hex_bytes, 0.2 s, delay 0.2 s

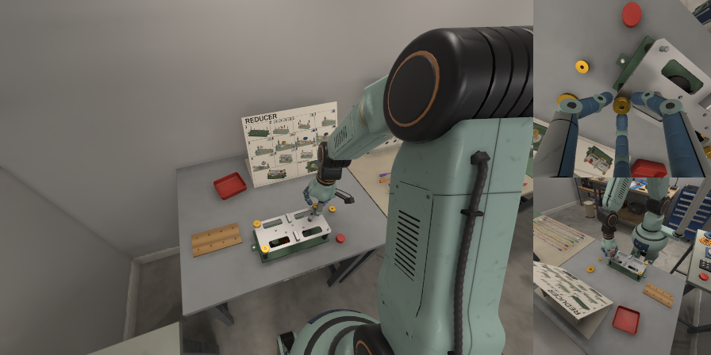R 181 627 407, 0 100 0, -93 0 -36, 31, tips 0 -24 147, 20 12 147, -21 12 147. Base. Camera 715, 0 76 65, 100 0 0

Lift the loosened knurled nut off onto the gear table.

800800800805815D6AC76800800800800800800800800800800800800
